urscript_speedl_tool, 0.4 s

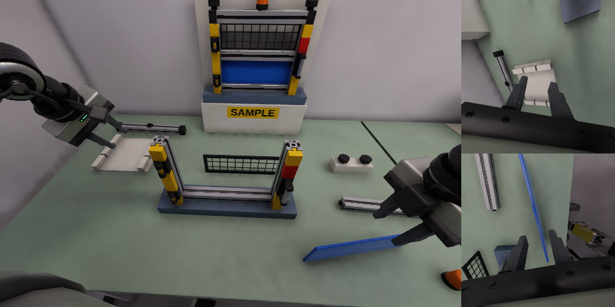R 287 314 132, -1 100 0, 13 1 -99, 37. L -291 284 345, 11 91 41, -52 40 -75, 37. Base. Head 15 45. Camera 478, 0 71 71, 100 0 0

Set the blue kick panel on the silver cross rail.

speedl(in_tool([0.001, 0.002, 0.088, 0.00, 0.02, -0.02]), a=5) # right
rq_move(182) # right
speedl(in_tool([0.000, 0.000, 0.000, 0.00, 0.00, 0.00]), a=5) # left
rq_move(170) # left
set_base([0.000, 0.000, 0.000])
set_head([0.00, 0.00])
